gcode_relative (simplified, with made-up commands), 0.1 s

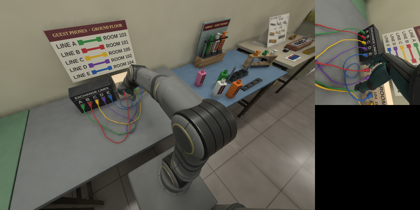R 476 36 147, 19 -23 -95, 76 65 0, 61, tips 13 3 105, 17 76 105, 3 76 106. Base. Camera 7 120 580, 57 -32 -75, -49 -87 0

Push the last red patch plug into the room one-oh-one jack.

G91 G1 X-6.6 Y0.2 Z2.7 A0.0 B0.0 C-4.1 S60.7
